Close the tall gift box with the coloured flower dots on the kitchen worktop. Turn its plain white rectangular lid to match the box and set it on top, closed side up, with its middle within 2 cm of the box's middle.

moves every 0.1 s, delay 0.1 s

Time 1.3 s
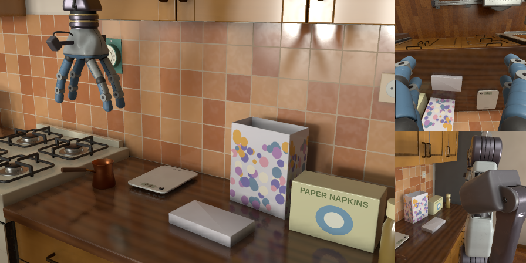C515 R441547483500600500417500556126t518426647i518574647m482574647r482426647e349479508

hold
B500497500
B500490500
B500479500
B501467500
B501457500
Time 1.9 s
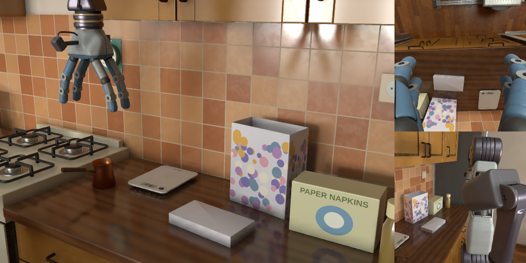C515 R447547479500600500417500556126t518426647i518574647m482574647r482426647e355479504

B501448500
B500441500
B501434500
B501430499
B501427499
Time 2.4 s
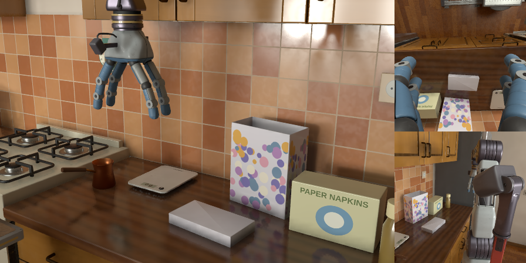C515 R472547463500600500417500556126t518426647i518574647m482574647r482426647e380479487

B501427500
B502428500
B501431500
B500435500
B501441500
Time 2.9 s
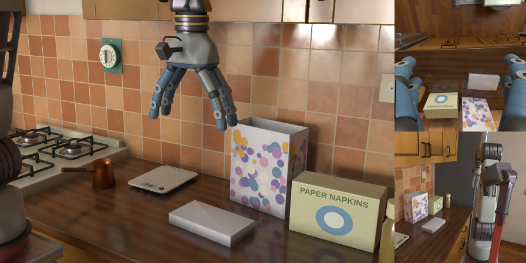C515 R502547442500600501417500556126t518426647i518574647m482574647r482426647e410479467

B501449500
B501458499
B501468500
B500479500
B500490500
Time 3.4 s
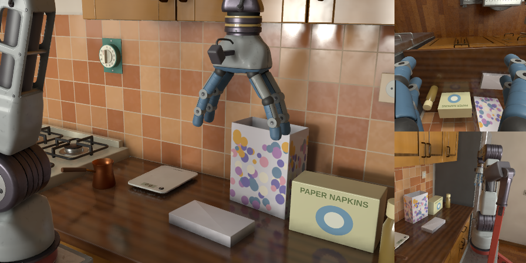C515 R519547431500600501417500556126t518426647i518574647m482574647r482426647e427479456

hold
hold
hold
hold
hold
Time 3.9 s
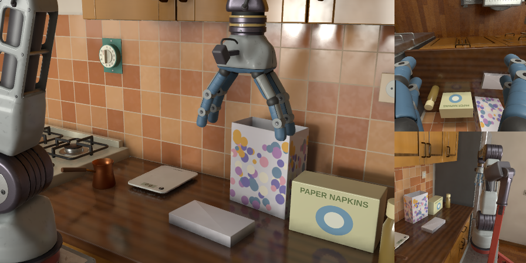C515 R519547431500600500417500556126t518426647i518574647m482574647r482426647e427479456

hold
R500501500
R501506501e501506502
R501513502e502513505
R501521502e503520507
R500526500e502522507
R500529500e503522507
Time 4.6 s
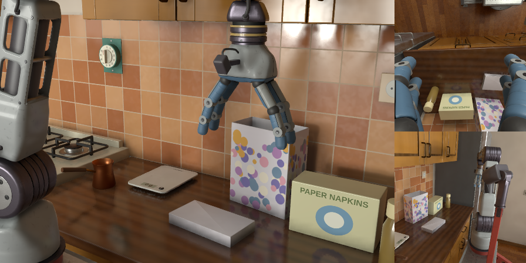C515 R519553432500600501417500556126t518426647i518574647m482574647r482426647e428485458

R500525500e502522506
R500522500e502522506
R500522500e502522506
R499522500e501522505
R499522499e501522505
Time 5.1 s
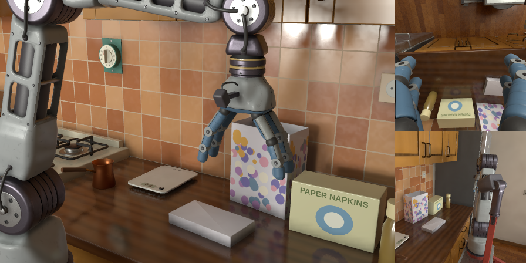C515 R520566432500600501417500556126t518426647i518574647m482574647r482426647e429497461

R500521499e501522505
R500519499e501522504
R499514499e501520504
hold
hold
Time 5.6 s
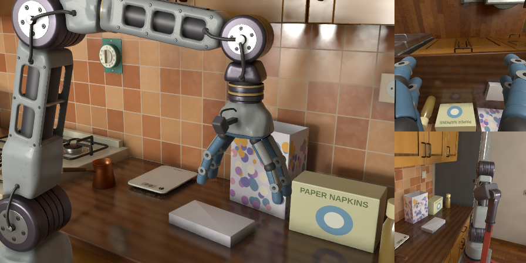C515 R519575431500600501417500556126t518426647i518574647m482574647r482426647e430506463

hold
hold
hold
R500501502
R499503510500501500500
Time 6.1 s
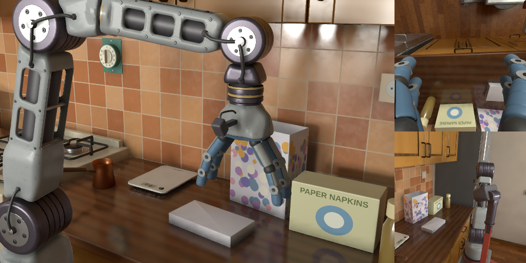C515 R519575431500600500417500556126t518426647i518574647m482574647r482426647e429506463

R498505520500502500500
R496509534502506499500
R495513544503511498500
R494514548504516497500
R495514547504518496500
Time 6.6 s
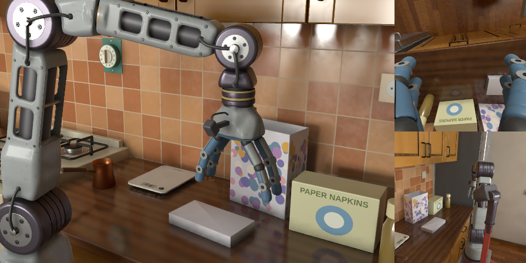C515 R517579449502600503426500567126t518426647i518574647m482574647r482426647e423505468

R495514546504519495500
R495514546504519495500
R494514545504519495500
R494514545504520495500
R493514546503520495500
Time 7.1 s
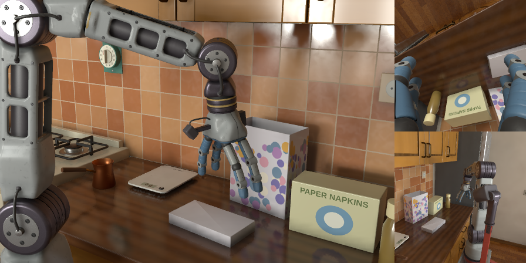C515 R515586472513599507452500588126t518426647i518574647m482574647r482426647e414504471

R493514546503519495500
R492513546502519495500
R491512545502519494500
R489512546502520494500
R488512546502520494500
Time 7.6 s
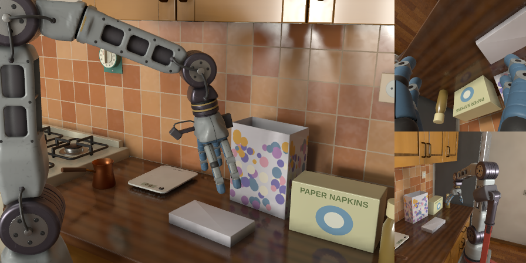C515 R511593495524597503484501599126t518426647i518574647m482574647r482426647e408504471

R488511546501520494500
R487510545501519494500
R486511545501519494500
R485511545500520494500
R484512545500520495500
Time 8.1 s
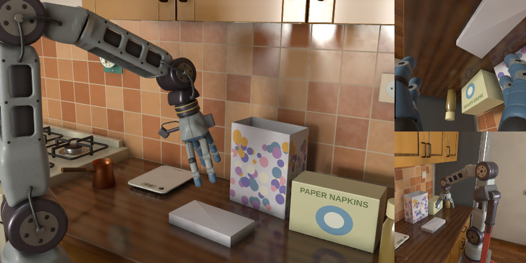C515 R504598518533594493518501598126t518426647i518574647m482574647r482426647e410504472

R484513544500520495500
R484516543499520495500
R485520542498520495500
R487526540498519495500
R489530537498518495500
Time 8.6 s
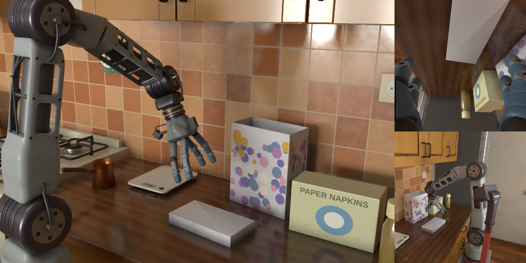C515 R497607539537590478550501587126t518426647i518574647m482574647r482426647e421506487

R494535529499515496500
R498536521499511497500
R503530510500506499500
R504522504500503500500
R503511499
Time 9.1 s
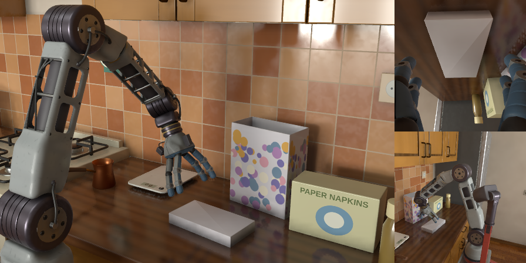C515 R496623548536588470564500577126t518426647i518574647m482574647r482426647e430511503

hold
hold
hold
hold
R503508497
R505516494500499500500
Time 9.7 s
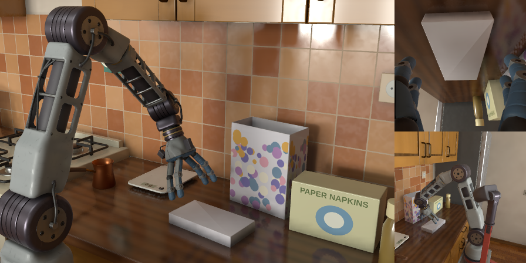C515 R496625547536588470564500577126t518426647i518574647m482574647r482426647e431511504

R508524491
R508525490501499500500
R509525492
R508521493
R509520494
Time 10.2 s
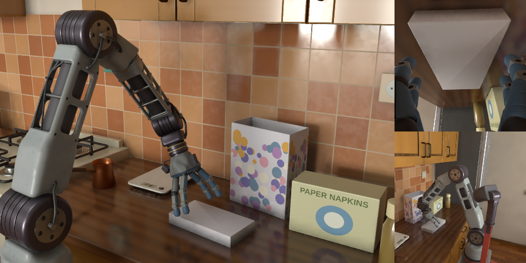C515 R500637543536589471563500577126t518426647i518574647m482574647r482426647e436514507

R508518493
R507517494
R505514495
R503508497
R501503499
